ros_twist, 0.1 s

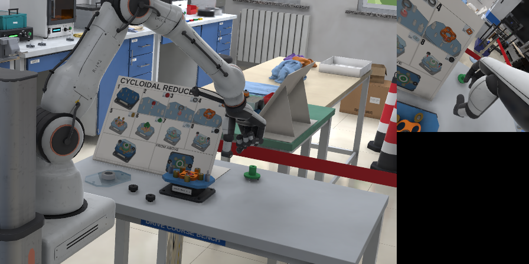R 674 -243 949, -1 1 -100, 99 -12 -1, 26, tips 24 33 155, 23 100 157, 9 61 105, -14 57 94, -30 56 85. Base. Camera -1169 -852 1565, 89 36 -27, 39 -92 7

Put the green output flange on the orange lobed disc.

twist: {linear: {x: 0.189, y: -0.064, z: -0.068}, angular: {x: 0.02, y: 0.03, z: 0.06}}
gripper: {position: 0.026}
thumb: {thumb_x: 0.000, thumb_y: 0.000, thumb_z: 0.000}
index: {index_x: 0.000, index_y: 0.000, index_z: 0.000}
middle: {middle_x: 0.000, middle_y: 0.000, middle_z: 0.000}
ring: {ring_x: 0.000, ring_y: 0.000, ring_z: 0.000}
little: {little_x: 0.000, little_y: 0.000, little_z: 0.000}
cmd_vel: {linear: {x: 0.000, y: 0.000}, angular: {z: 0.00}}
